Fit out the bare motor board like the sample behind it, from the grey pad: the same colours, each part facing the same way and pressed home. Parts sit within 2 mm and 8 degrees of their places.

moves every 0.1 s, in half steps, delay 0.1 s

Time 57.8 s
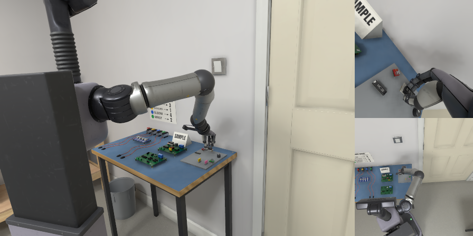C514 R535613519500600500567500574014t512524604i520550606m505552606r491536548e522521443

R445484505500562497500
R428494508500582494500
R418498509500594494500
R412500508500602494500
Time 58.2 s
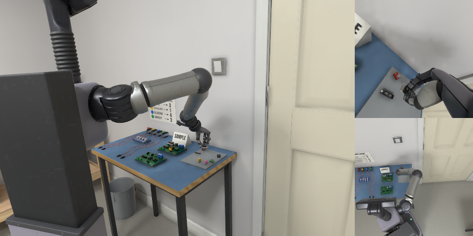C514 R527610520501600500588499548012t512525604i520549605m505551605r491536548e519520450

R409498508500604494500
R409498508497604494500
R409498508497604494500t501507499i499496499
R409500508497604494500
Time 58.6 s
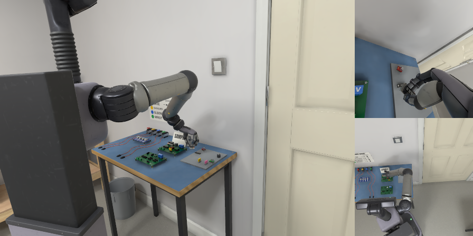C514 R511610522505600499599495486012t512525604i520549605m505551605r491536548e508523468

R409500508497604497500
R411498507497602497500
R412498508496602498500
R412498508496602498500
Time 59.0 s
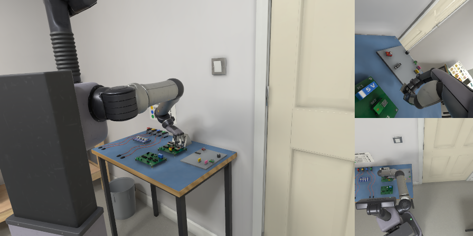C514 R496610523505600494570492429012t512526604i519549606m505551605r491536548e494531481

R412500508494604500500
R413500507494604500500
R413500507494604500500
R415498506496604501500
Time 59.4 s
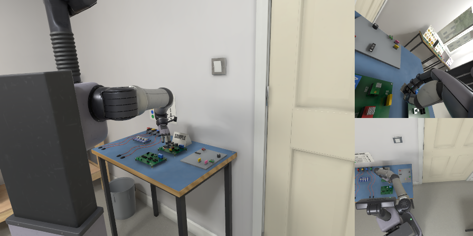C514 R480610525499599489512489401012t512526604i519549606m505551605r491536548e483541486

R415498506496602501500
R423498506497594503500
R433500505497584503500
R450506503499562501500
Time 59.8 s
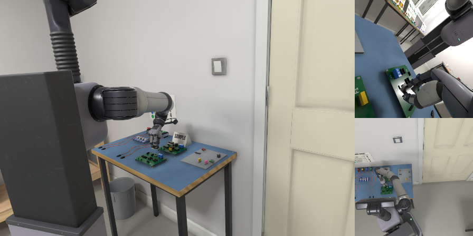C514 R464610526492599489452486413012t512526604i519549606m505551605r491536548e483544485

R466510502500542503500
R482512501501522501500
R492510500
hold
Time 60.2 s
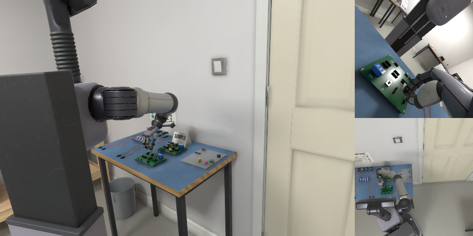C514 R457612527488599491428485432012t512526604i519549606m505551605r491536548e489545482

hold
hold
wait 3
R499500496
hold
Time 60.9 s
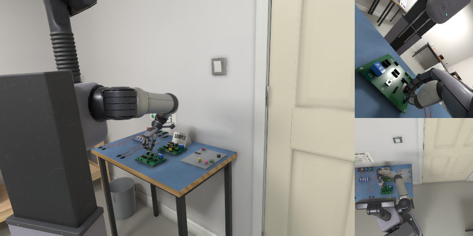C514 R457613527487599492427485433012t512526604i519549606m505551605r491536548e489545482

hold
hold
Rt501507498i500495498m500499500
hold
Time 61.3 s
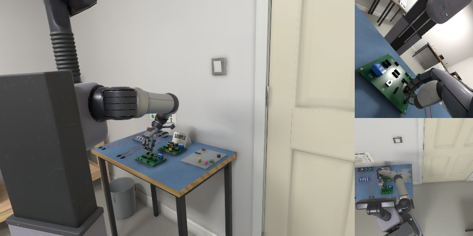C514 R457613527487599492427485433012t512526604i519549606m505551605r491536548e490545482

R497500500
R499506501500498497500
R500512500t501504499i499496499m501500500
R499514499500498497500r500500501
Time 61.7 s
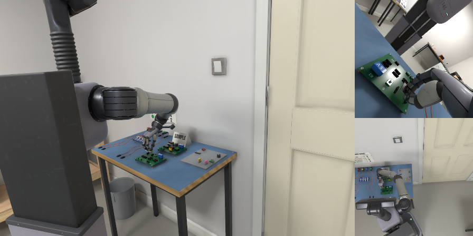C514 R457614527488599492428486432012t512526604i520549605m505551605r491536548e489546482

R499512499
R499510499m500499500
R499508499
R499510499t501505499i499497499
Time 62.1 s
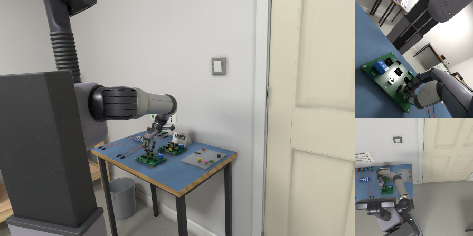C514 R457616527489599492428486432012t512526604i520549606m506552606r491536549e488547482

R500512500t501506498m499498499
Rt502507498i499496498
Rr500500499
Ri500496499
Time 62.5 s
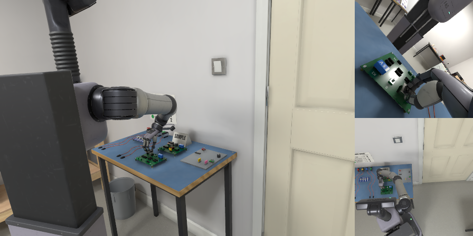C514 R457616527489599492428486432012t512526604i520549605m505552605r491536549e487547482

hold
R497510500
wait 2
R497504500
R497498500
R497494500
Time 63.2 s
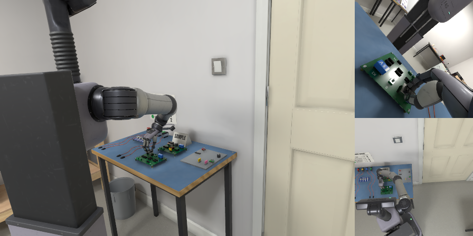C514 R457616527489599491428486432012t512526604i520549605m505552605r491536548e488547482

R497492500
Rt502505499
Rt502504499m500499500
Rr500500501
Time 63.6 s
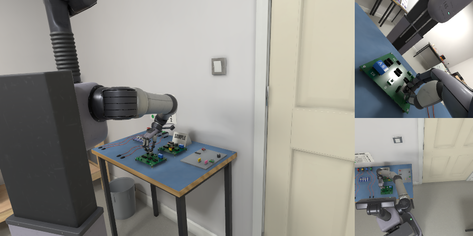C514 R457615527489599492428486432012t513526604i520550606m505551605r491536548e488546482

Rt501505499
Rr500499501
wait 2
R499498499499502501500
R497502500
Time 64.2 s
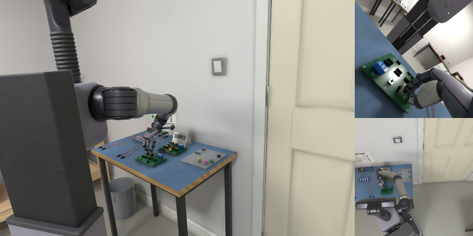C514 R457615527489599492428486432012t513526604i520550606m505551605r491535550e488546482

R497504500
R497508500
R499508499
R499510499
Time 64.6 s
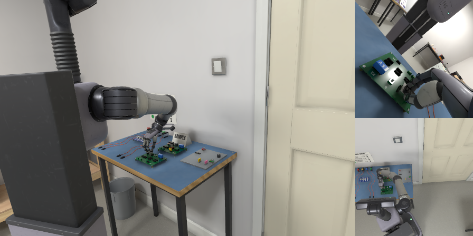C514 R457616527488599491428485433012t513526604i520550606m505551605r491535550e487547482

R499512499t501506499
R499514499t501507498
Rr500501499
hold
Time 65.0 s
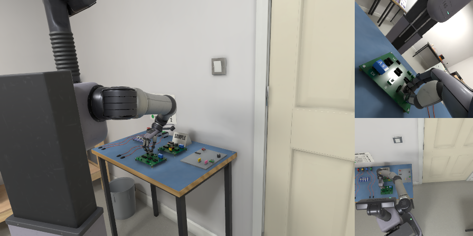C514 R457616527488599491427485433012t513526604i520549605m505551605r491535550e487547483

Rm500499499
hold
R499512499
R499506499
R499500499
R499496499
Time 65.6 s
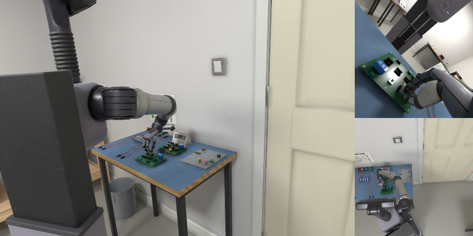C514 R457616527488599491427485433012t513526604i520549605m505551605r491536549e487547483

R499494499
R499494499i499495498r500500499
hold
hold
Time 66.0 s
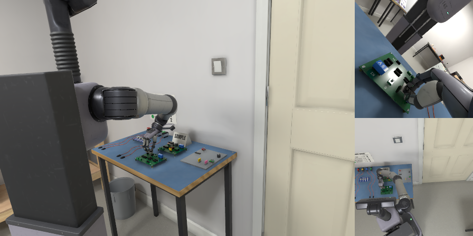C514 R457615527488599491428485433012t513526604i520550606m505552605r491536548e488547482

hold
R500498500
R500498500497502500500
R500502500
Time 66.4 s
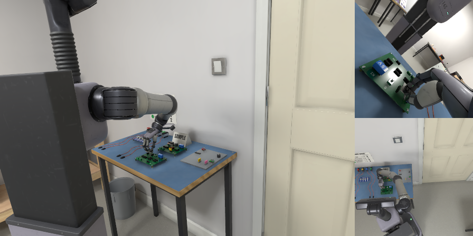C514 R457615527488599491427485433012t513526604i520549605m505552605r491536548e488547482

R497506500
R497508500
R499508499
R499510499
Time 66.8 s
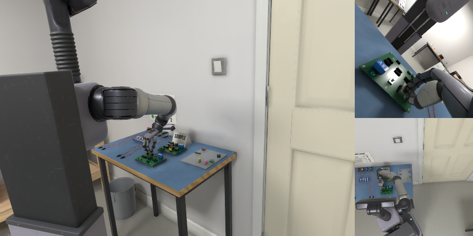C514 R457616527488599490427484434012t513526604i520549605m505552605r491536548e487548483

R499512499
R499514499
hold
hold
R499506499
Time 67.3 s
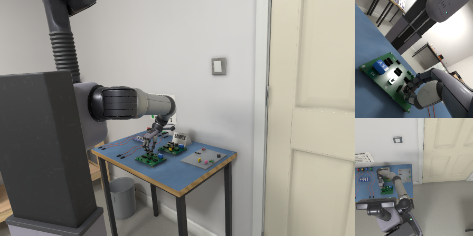C514 R457616527488599490427484434012t513526604i520549605m505551605r491536548e486548483

R499500499
R499496499
R499494499
R499494499
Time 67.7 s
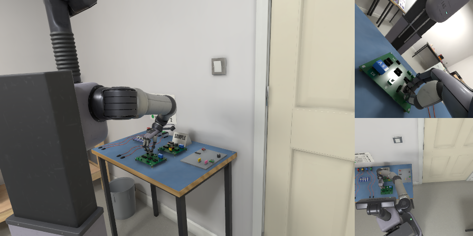C514 R457616527488599489427484434012t513526604i520549605m505552605r491536548e487548483

hold
hold
hold
R499498499503504500500
R499498499503506500500
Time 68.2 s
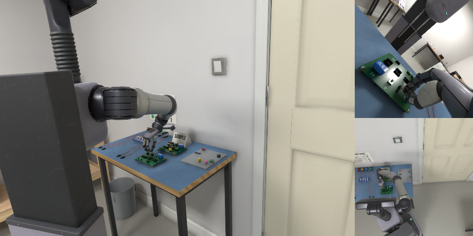C514 R457615527488599490427484434012t513526604i520549605m505552605r491536548e487547483

R500500497
R499504499
R499508499
R499510499
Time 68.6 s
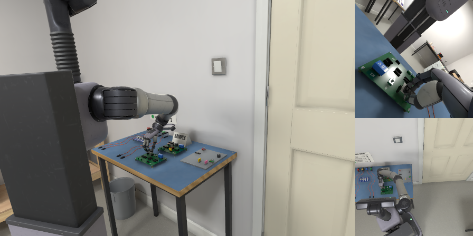C514 R457616527487599491425485435012t513526604i520549605m505552605r491536548e489547482

R499510499
R499512499
R499514499
hold
hold
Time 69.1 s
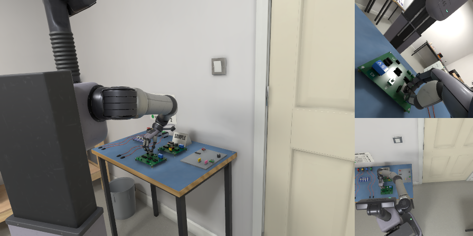C514 R457616527487599491425485435012t513526604i520549605m505551605r491536548e488547482

R499506499
R499500499
R499496499
R499494499
hold
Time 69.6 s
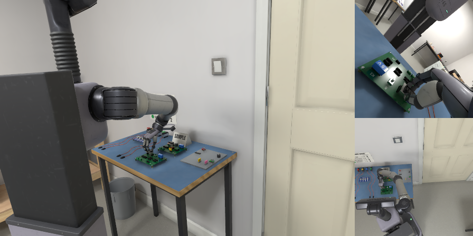C514 R457616527488599491425485435012t513526604i520549605m505552605r491536548e489547482

hold
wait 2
R499498499500498500500
R499498499501496501500
R499500499
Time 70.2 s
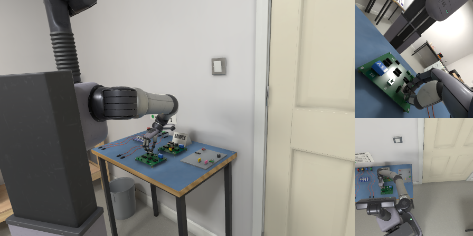C514 R457615527488599491425485435012t513526604i520549605m505552605r491536548e489547482

R499504499
R499508499
R499510499
R499510499
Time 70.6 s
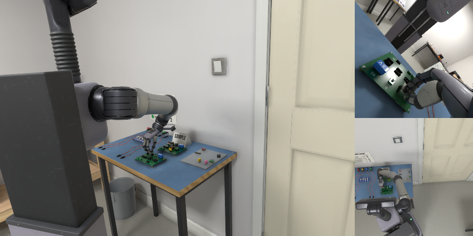C514 R457616527487599491427485434012t513526604i520549605m505552605r491536548e488547482

R500512500
R500514500
hold
hold
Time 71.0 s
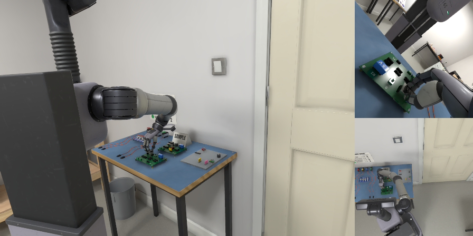C514 R457616527487599491427484434012t513526604i521549605m505552605r491536548e488548482

R499506499
R499500499
R499496499
R499494499501500499500
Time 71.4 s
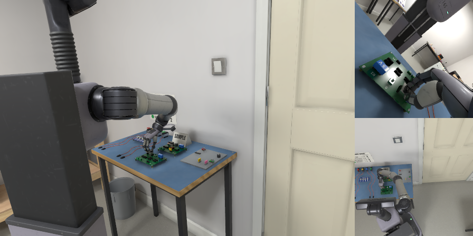C514 R457616527487599491427484434012t513526604i520549605m505552605r491536548e488547482

R499494499
hold
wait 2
R497498500
R496498501499500499500
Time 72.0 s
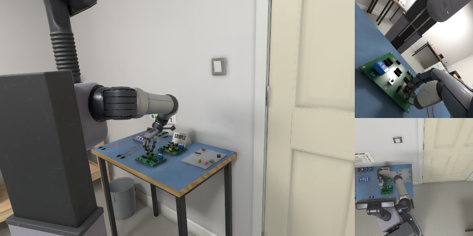C514 R457615527487599492426485434012t513526604i520549605m505552605r491536548e489547482

R494502500
R496504498
R499508499
R499508499
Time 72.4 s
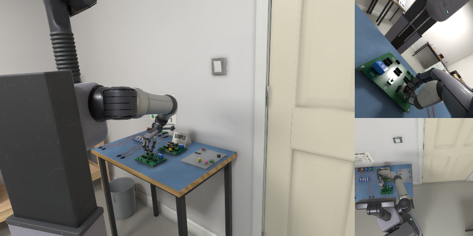C514 R457616527488599491426485434012t513526604i520549605m505552605r491536548e488547482

R499510499
R499508499
hold
hold
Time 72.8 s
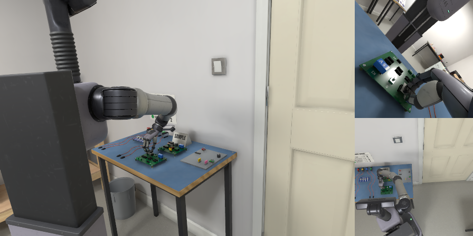C514 R457617527488599491426485434012t513526604i520549605m505552605r491536548e487548482

R499498499
R499492499
R499488499
R499488499
R499490499
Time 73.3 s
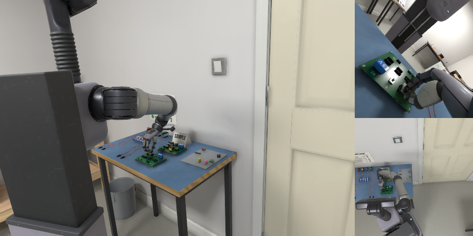C514 R457616527488599491426485434012t513526604i520549605m505552605r491536548e488547482

hold
hold
hold
R497500500
hold
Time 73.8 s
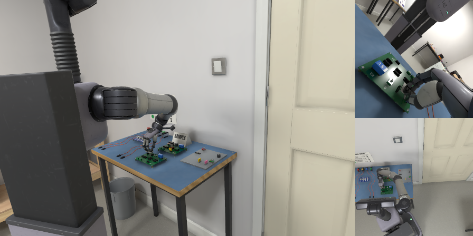C514 R457615527488599491426485434012t513526604i520549605m505552605r491536548e488547482

R497502500
R499504499
R499506499
R499508499
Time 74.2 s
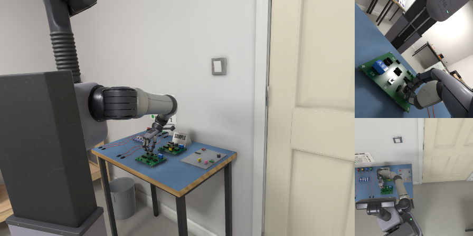C514 R457616527488599491426485434012t513526604i520549605m505552605r491536548e488547482

R497508500
R499506499
hold
R499504499
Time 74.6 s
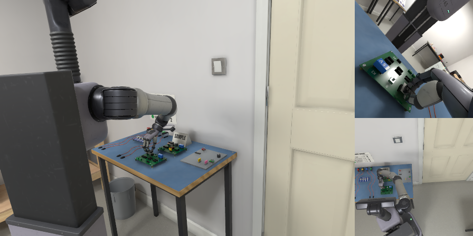C514 R457617527488599491426485434012t513526604i520549605m505552605r491536548e487548482

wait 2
Rt502511497i498493498m500497500r500500501
R499506499t503523491i497487495m499491497
R499510499t505534482i496481492m499485493
R499516499t506537479i496479490m499483491
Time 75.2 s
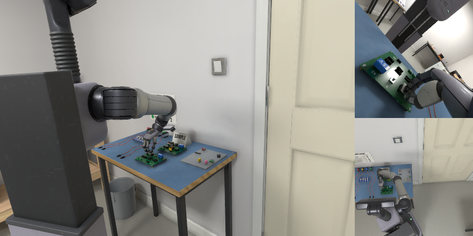C514 R457617527488599491426485434010t512527604i520549605m505551605r491536549e487548482

R497520497i496478489r500500499
R497524497m499483491
Ri496479490m499482490
Rt506536479r500501499
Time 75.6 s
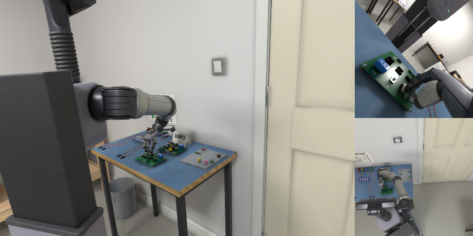C514 R457617527487599491426485434009t512528603i520549605m506550605r491536548e486548483

R499514499
R500504497
R500498497
R501496499
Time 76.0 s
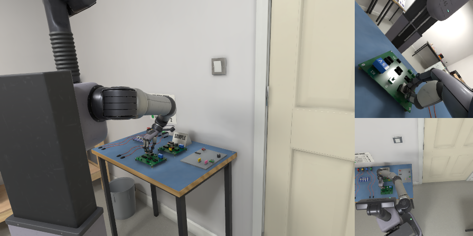C514 R457617527488599491426485434009t512528604i521548605m508550605r491537547e486548483

hold
hold
hold
R499494499t508531484i496485493m496485492
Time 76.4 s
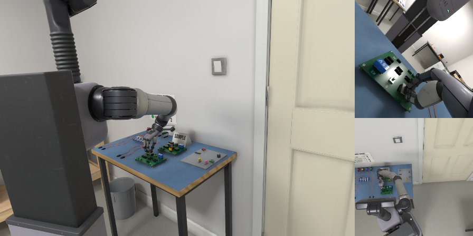C514 R457617527488599491426485434008t510528603i521547605m509551605r491537547e487548482

R499490499t508524490i496490495m496488494
R499488499t507518493i496493497m496490495
R500490497t507515495i495495498m497492496
Rt505513496m499493497
